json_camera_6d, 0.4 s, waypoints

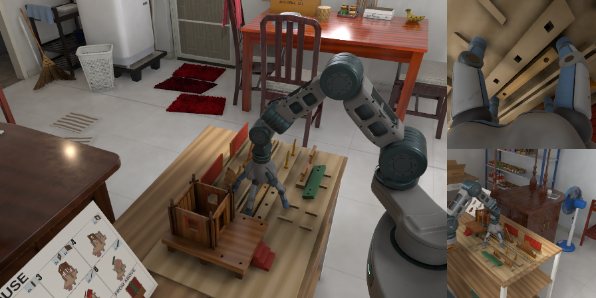R 124 162 1239, 2 82 57, -90 -24 38, 160, tips 0 -94 157, 94 0 157, 0 93 157, -94 0 157. Base. Camera 870, -2 -82 -57
{"arm": {"position": [0.124, 0.162, 1.239], "rotation": [-0.445, 0.517, -0.731, -0.895, -0.238, 0.377], "gripper": 0.160, "thumb": [0.000, -0.094, 0.157], "index": [0.094, 0.000, 0.157], "middle": [0.000, 0.093, 0.157], "ring": [-0.094, 0.000, 0.157]}, "base": [0.000, 0.000, 0.000]}

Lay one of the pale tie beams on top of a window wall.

{"arm": {"position": [0.124, 0.164, 1.240], "rotation": [-0.445, 0.517, -0.731, -0.895, -0.240, 0.376], "gripper": 0.160, "thumb": [0.000, -0.094, 0.157], "index": [0.091, 0.000, 0.158], "middle": [0.000, 0.093, 0.157], "ring": [-0.091, 0.000, 0.158]}, "base": [0.000, 0.000, 0.000]}
